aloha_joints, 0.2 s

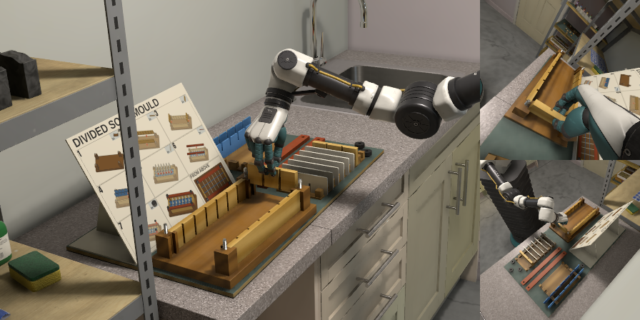R joints 47 28 63 56 -98 -63, 569 -375 117, 0 0 -100, 51 86 0, 9, tips 14 34 124, 24 57 125, 6 58 125, -10 43 56, -22 42 51. Torso joints 451. Base. Camera 520 1212 815, 7 -92 -39, -100 -5 -6
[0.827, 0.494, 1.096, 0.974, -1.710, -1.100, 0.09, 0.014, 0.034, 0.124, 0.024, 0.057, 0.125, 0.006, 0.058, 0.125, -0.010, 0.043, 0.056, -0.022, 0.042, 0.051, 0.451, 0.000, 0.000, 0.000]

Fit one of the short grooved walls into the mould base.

[0.815, 0.487, 1.070, 0.969, -1.683, -1.126, 0.00, 0.015, 0.048, 0.120, 0.022, 0.048, 0.123, 0.005, 0.051, 0.122, -0.010, 0.043, 0.056, -0.022, 0.042, 0.051, 0.451, 0.000, 0.000, 0.000]
